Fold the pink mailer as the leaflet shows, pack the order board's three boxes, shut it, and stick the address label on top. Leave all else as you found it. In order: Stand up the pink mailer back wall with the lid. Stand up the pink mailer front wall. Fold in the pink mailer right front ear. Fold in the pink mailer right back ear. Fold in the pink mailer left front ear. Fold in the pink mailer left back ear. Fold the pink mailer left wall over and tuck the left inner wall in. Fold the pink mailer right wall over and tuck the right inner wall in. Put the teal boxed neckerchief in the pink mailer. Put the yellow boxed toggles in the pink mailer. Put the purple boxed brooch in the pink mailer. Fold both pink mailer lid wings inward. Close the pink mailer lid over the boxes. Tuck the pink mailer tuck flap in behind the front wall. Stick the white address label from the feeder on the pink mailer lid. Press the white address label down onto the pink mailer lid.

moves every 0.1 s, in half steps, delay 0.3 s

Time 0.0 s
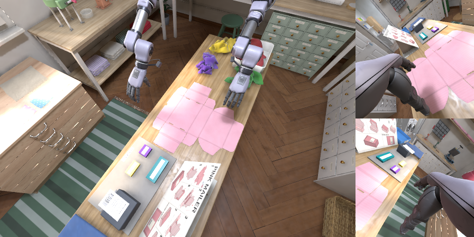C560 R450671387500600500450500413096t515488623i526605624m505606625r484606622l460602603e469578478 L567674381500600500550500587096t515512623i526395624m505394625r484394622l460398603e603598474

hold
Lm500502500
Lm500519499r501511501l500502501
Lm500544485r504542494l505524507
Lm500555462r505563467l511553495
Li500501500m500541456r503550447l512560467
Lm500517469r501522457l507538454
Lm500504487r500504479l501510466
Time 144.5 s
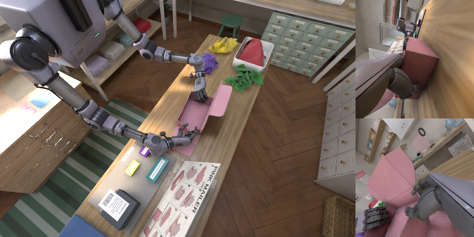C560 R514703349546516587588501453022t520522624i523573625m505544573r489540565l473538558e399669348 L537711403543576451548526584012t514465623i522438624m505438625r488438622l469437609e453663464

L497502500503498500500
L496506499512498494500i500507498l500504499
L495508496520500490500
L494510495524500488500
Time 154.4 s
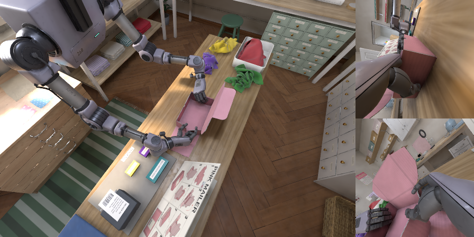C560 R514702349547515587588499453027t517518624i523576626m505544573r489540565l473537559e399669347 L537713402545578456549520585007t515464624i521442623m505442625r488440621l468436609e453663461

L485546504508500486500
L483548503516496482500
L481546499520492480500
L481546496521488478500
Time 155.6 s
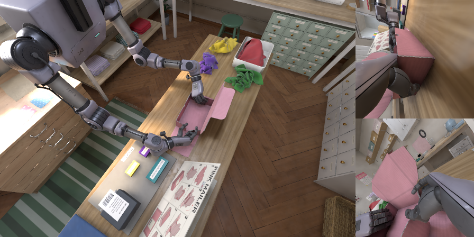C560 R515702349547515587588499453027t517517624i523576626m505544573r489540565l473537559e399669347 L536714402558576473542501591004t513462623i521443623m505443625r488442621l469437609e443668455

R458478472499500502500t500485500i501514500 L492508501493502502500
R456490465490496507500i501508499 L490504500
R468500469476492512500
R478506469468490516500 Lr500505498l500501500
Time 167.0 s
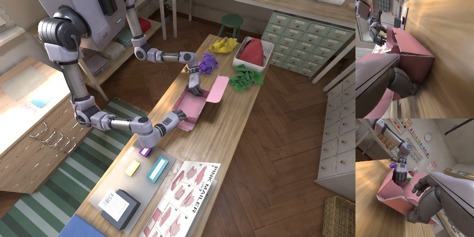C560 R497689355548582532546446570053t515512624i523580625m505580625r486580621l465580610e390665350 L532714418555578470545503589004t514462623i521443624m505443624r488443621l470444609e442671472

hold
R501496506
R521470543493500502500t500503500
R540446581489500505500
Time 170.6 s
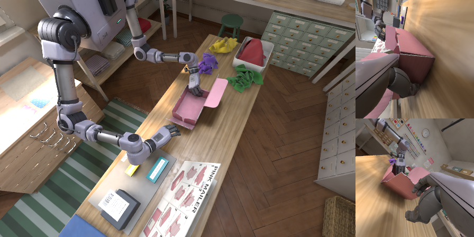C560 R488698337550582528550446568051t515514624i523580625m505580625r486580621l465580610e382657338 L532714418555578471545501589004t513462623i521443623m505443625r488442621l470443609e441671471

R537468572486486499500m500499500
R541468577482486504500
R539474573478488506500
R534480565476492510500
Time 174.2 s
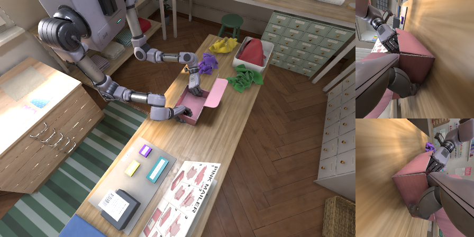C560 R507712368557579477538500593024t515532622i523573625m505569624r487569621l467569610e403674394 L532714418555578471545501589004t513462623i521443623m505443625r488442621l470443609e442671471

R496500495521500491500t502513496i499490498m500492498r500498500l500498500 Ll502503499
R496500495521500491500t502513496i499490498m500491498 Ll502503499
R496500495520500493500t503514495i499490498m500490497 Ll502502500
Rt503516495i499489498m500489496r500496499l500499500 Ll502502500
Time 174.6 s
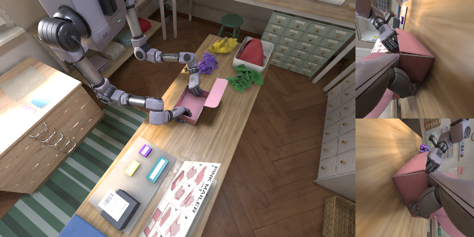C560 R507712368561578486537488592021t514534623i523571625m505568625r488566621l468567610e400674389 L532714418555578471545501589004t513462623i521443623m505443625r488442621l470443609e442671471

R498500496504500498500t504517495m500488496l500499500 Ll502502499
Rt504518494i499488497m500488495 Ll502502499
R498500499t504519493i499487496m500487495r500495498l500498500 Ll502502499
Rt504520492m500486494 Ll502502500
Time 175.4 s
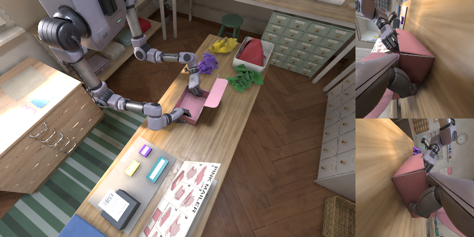C560 R507712367564577494536476590018t514535623i522569625m505567626r488566622l468564610e397674382 L532714418555578471545501589004t513462623i521443623m505443625r488442621l470443610e442671471

R500506503469500512500t501503499i500497499m500494498 Ll502502499
R499506502481500509500t500503500i500498500r500501501l500501500 Ll502502499
Rt499502500i500498500m500496499 Lr500504499l502502500
Ll502501500
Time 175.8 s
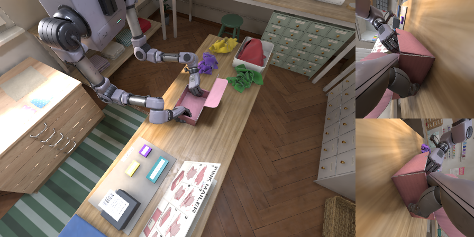C560 R507712368559578481537495593020t516533624i523570625m505566625r488564621l469562610e401674390 L532714417555578471545501589004t513462623i521443623m505443625r488442621l470443609e441671471

Rt499502500i500498500m500497500 Ll502502500
Rt500504499r500499500 Lr500504498l502503499
R497506498504500498500t501513495i500493498m500494498r500498499 Ll502503499
R496506495511500495500t502523491i499487497m500491497r500497499l500499500 Ll502502499
R496504495515500496500t502526489i499486496m500490496r500497499 Ll502502499
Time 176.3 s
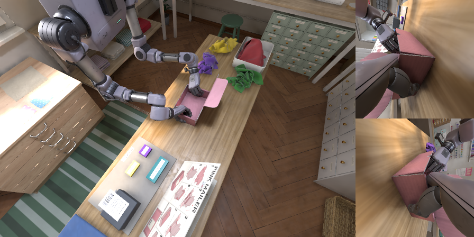C560 R507712368557579477537501593022t515532624i523570625m505565625r488565622l469563610e403674394 L532714417555578471545501589004t513462623i521443623m505443625r488442621l470443610e441671471

R495504496515500496500t502524490i499486496m500489496 Lr500503499l502502499
R497502498516500495500r500498500 Ll502502500
R497500498518500493500 Ll502501500
R497500498518500493500t504519493i500490497r500497499 Ll502502499
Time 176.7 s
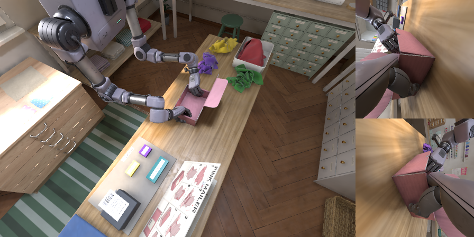C560 R507712368559578482537494593019t515534623i522569625m505566625r488563621l469563610e401674390 L532714417555578471545501589004t513462623i521443623m505443625r488443621l470443609e442671471

R498500499516500495500t504520492r500496499 Lm500506497l503502499
R498500499511500495500t505521492i500491498m500490496r500495499 Ll503503499
Ri500493498 Ll502502500
Rr500495498l500498499 Ll502502500
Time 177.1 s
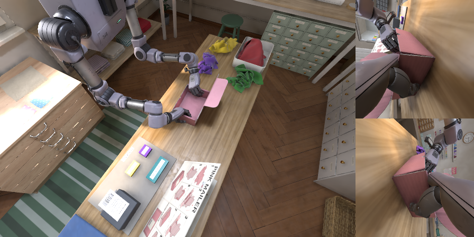C560 R507712367563577491537481591014t514536623i522566624m505564625r488564621l469563610e398674384 L532714417555578471545501589004t513462623i521443623m505443625r488442621l470443609e442671471

Ri500494498r500494498l500497499 Ll503502499
Rl500497499 Ll503502499
R499500502500502500500t505517494i500496499m500493497r500497499l500498500 Ll503502499
R500500503489500505500t504511497i501500500m500494498l500499500 Ll503502499
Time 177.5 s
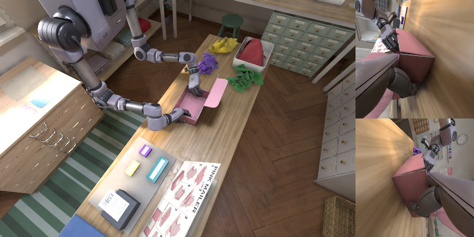C560 R507712367564576494536477590013t514536623i522564624m505563625r488563622l468564610e397674382 L532714417555578471545501589004t513462623i521443623m505443624r488442621l470443610e442671471

R501502506476500510500t503506499i501502501m500495498r500498499l500498500 Lt504476489l503502499
R502502507471502513500t503503499i501503500m500496498r500497499l500499500 Lr500504498l503502499
R500504507471502513500t502502500i501502501m500497499r500499500 Ll502501500
R499504504481500509500t501501499i500501500m500498499r500501501 Ll502501500
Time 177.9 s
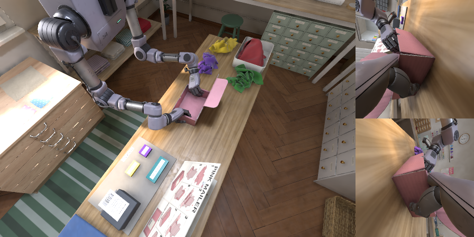C560 R507712367563577491536481591013t514536623i522564624m505563625r488563621l469563609e398674383 L532714417555578471545501589004t513462623i521443623m505443624r488442621l470443609e442671471

R499504502492500504500t500501500m500499500 Lr500503499l503502500
Rt500502500i500499500l500499500 Lt504476490l503503499
Ll503503499
Rt500503499 Ll503502499
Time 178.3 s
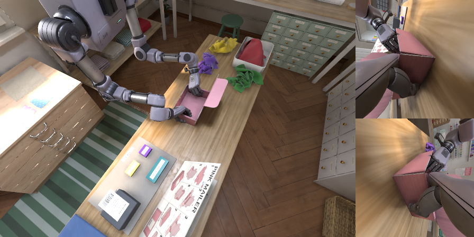C560 R507712367557579476537501593016t515533624i522567625m505562624r488561621l469562609e403674394 L532714417555578471545501589004t513462623i521443623m505443624r488442621l470442609e442671471

R498502499507500498500t501508498i500497500m500498500r500499500 Ll503502499
R498500499514500495500t501510497i500496499m500497500 Lm500506498l503502499
R497500498515500493500i500496499m500497499 Ll503502499
R498500499515500493500t501513496i500495498m500495498r500498499l500499500 Ll503502499
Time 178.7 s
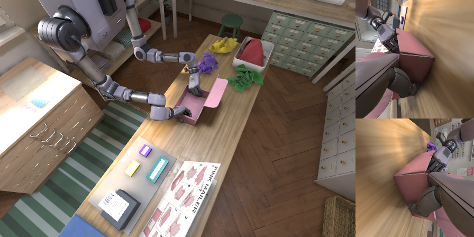C560 R507712367557579476537502593016t515533624i522567625m505562624r488562621l469561609e403674395 L532714417555578471545501589004t513462623i521443623m505443624r488442621l470443609e442671471

R498500499516500495500t502516494i500494498m500494497 Ll503502500
R497500498518500493500t503517494i500493498m500493497l500499500 Ll503501500
R497498498519500491500t503519493i499493498m500492497 Ll503502499
R498498499518500493500t504521492i499492498m500491497r500497499 Ll503502499
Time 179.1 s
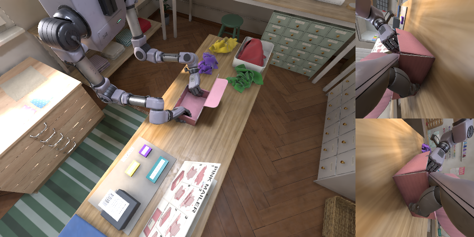C560 R507712367560578483537491592014t515535624i522565625m505563625r488561621l469561609e400674389 L532714417555578471545501589004t513462623i521443623m505443625r488442621l470443609e442671471

R498500499511500495500t504524490i499491498r500496499l500497499 Ll503503499
Rt505524490i499493498 Ll503502500
Rm500492496l501495499 Ll503502499
Rl500496499 Ll503503499
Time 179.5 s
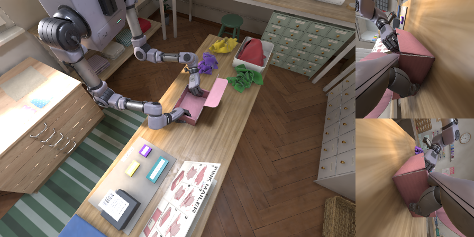C560 R507712367563577493537478590012t514535623i522562624m505562625r488562621l469563610e397674382 L532714417555578471545501589004t513462623i521443623m505443625r488442621l470443609e442671471

Rr500495498 Ll503502499
Rm500492496 Ll503502499
Ll503502499
Rt506523490r500496499 Ll503502499
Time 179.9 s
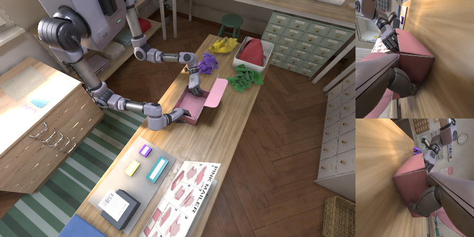C560 R507712367564577494536477590010t514536623i522561624m505561625r488562622l469563610e397674382 L532714417555578471545501589004t513462623i521443623m505443625r488442621l470443609e442671471

R500498500502500501500t505520493i500496499m500493497r500497499l500498500 Lt505476489l503501500
R500498503500496517500t505513496i500500499m500495498r500498499 Ll503501500
R502498504495492534500t504509497i500502500m500496498 Ll503502499
R504500505494492542500t503506498i500503500l500497499 Ll503503499
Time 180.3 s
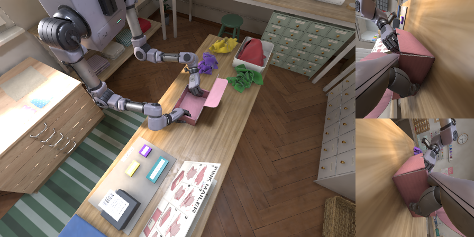C560 R506712367563577494536477590010t514536623i522561624m505561625r488562621l469563609e397674382 L532714417555578471545501589004t513462623i521443623m505443625r488442621l470443609e442671471

R502500507493492540500t502504499i500502501m500497499r500500501l500499500 Ll503503499
R501502506497496525500t501503500m500499500r500501501 Lt504476489l503502499
Rt500503499 Ll503502499
R496502502500500503500t500503499i500501500m500501500r500499500 Ll503502499
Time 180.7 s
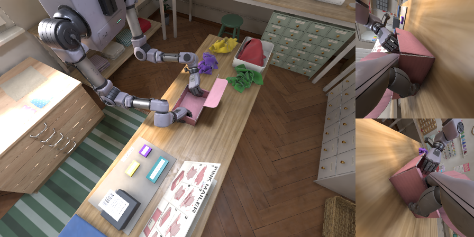C560 R507712367541591493535491593013t516535624i522564624m505560624r488560621l469560609e410673384 L532714418555578471545501589004t513462623i521443623m505443625r488442621l470443609e442671471

Rt500502499 Ll503501500
Rm500501500 Ll503501500
R497502500501498498500t501507499i500498500m500499501l500499500 Ll503502499
R497502500509494491500t501514496i500495499m500497500r500498500 Ll504503499
R496500499515490483500t502521492i499491497m500495498r500497499l500498500 Ll504503499
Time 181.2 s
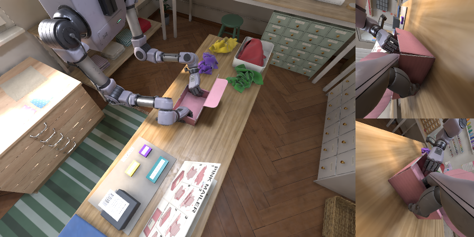C560 R506712368537592493535493593015t515533624i522566625m505561624r488560622l469561609e413672385 L532714418555578471546501589004t513462623i521443623m505443625r488442621l470442609e442671471

R496500499515492483500t503525490i499490497m500494498r500497499 Ll504502500
R497500500511494485500t504526489i499490497m500493497r500497499 Ll504502499
R499500502509494487500l500501500 Lm500506497l504502499
R499498502510494490500r500496499 Ll504502499
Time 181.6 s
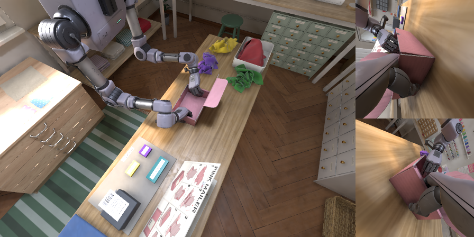C560 R506712367543590499530486594011t515535624i522562624m505560625r488559621l469560609e410672381 L532714417555578471545501589004t513462623i521443623m505443625r488442621l470443609e442671471

R499498504508496493500 Ll504502500
R499498504504498495500r500498499 Ll504502500
Ri500493497r500499499l500499500 Ll504502499
Ll504501499
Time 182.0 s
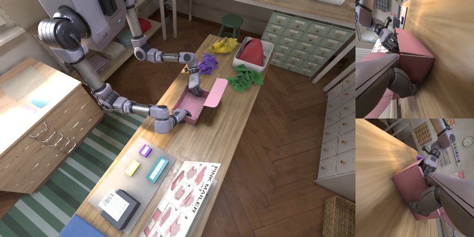C560 R506712367550586507525478594007t515537623i522560624m505558624r488558621l469560609e407672375 L532714418555578471546501589004t513462623i521443623m505443625r488442621l470443609e442671472

R499498504502500494500 Ll504501499
R498502506500510483500r500497499 Ll504502499
R497508508497518473500 Ll504502499
R497518508496518475500 Ll504502499
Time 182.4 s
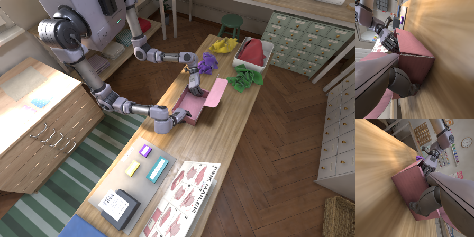C560 R506712367551586507525478594007t515537623i522560623m505558624r488558621l469559609e406672375 L532714418555578471546501589004t513462623i521443623m505443625r488442621l470443609e442671472

R498526506496512482500i500496499 Ll504502499
R497532508494506491500 Ll504502499
R496538509490502497500i500494498 Ll504501500
R496542512482506501500 Ll504501500
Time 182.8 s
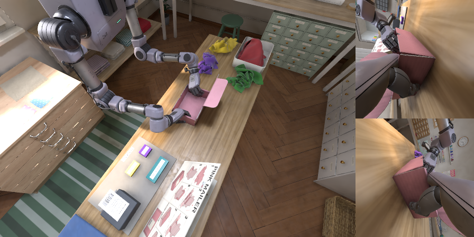C560 R506713367562578498533477592006t515538623i522558623m505558624r488559622l469562610e399674380 L532714418555578471545501589004t513462623i521444623m505443625r488442621l470443609e442671472

R497544515475512504500 Li499508497l504501500
R498544516469514505500 Lm500505498l504502499
R498544516469514505500r500496499 Lt505475489l504502499
Rm500495498l500499499 Ll504502499
